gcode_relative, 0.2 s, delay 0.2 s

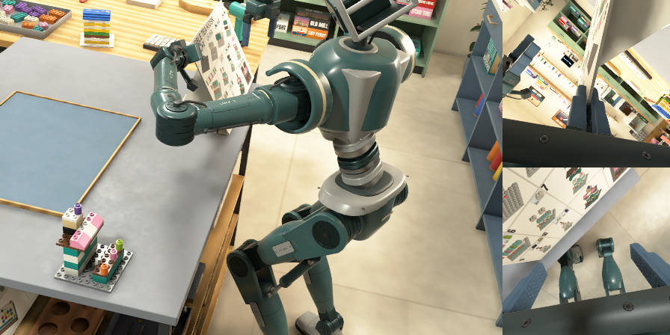R 411 -67 249, 0 0 -100, 0 -100 0, 110. L 453 161 234, 37 -89 -26, 74 45 -50, 3. Base. Camera -687 1328 979, 49 -66 -57, -74 -66 13

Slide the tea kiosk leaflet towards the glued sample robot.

T2 G91 G1 X-5.7 Y8.8 Z0.0 A0.0 B0.0 C0.0 S1.1
